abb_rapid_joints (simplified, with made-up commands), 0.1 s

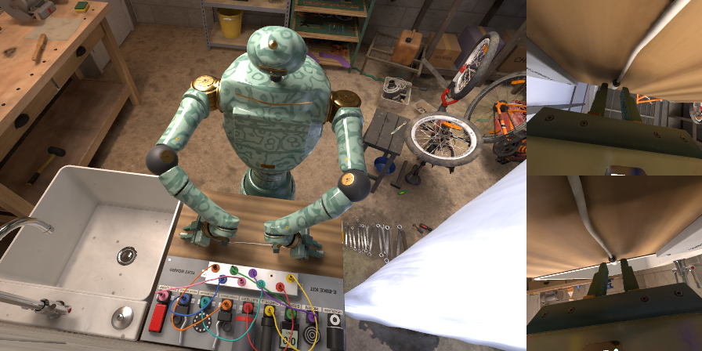R joints 100 16 -130 89 122 -126 29, 479 -268 23, 1 -79 -61, 100 1 0, 23. L joints 100 8 -131 84 128 -126 31, 476 225 23, -1 79 -61, -100 -1 0, 23. Torso joints 320. Base. Camera 823 40 997, -55 -5 -83, -13 99 3
T_ROB_R: MoveAbsJ [100.0,15.6,-130.4,88.6,122.4,-125.6,28.6], v10, fine, tool0;
T_ROB_R: g_MoveTo 23.3;
T_ROB_L: MoveAbsJ [100.0,8.5,-130.6,84.3,128.2,-125.8,31.0], v10, fine, tool0;
T_ROB_L: g_MoveTo 23.4;
Set_torso [319.6];
Set_base [0.0,0.0,0.0];

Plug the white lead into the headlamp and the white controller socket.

T_ROB_R: MoveAbsJ [99.2,15.6,-130.3,88.0,121.4,-125.2,28.3], v40, fine, tool0;
T_ROB_L: MoveAbsJ [99.2,8.5,-130.6,83.7,127.4,-125.4,30.7], v40, fine, tool0;
